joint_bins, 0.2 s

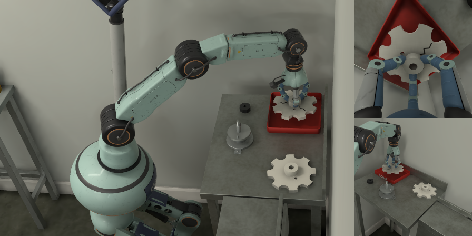R joints -21 37 53 -4 80 -79, 573 215 78, -1 -1 -100, -18 98 0, 35, tips 0 -25 145, 22 13 145, -23 13 145. Torso joints 151. Camera 685 -1325 1425, -26 70 -66, 96 21 -16

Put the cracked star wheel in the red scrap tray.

129 131 139 128 114 128 36 128 128 128 128 128 128 128 128 128 128
